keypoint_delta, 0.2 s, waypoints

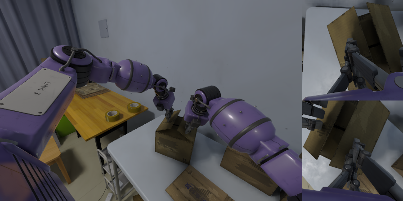R 190 398 511, -5 89 45, 96 16 -21, 0. L 111 396 614, 32 90 29, 83 -12 -55, 0. Camera 618, 0 44 90, 100 0 0

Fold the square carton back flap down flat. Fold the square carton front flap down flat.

R489522505496498502504500500 L511523494501500499501500499
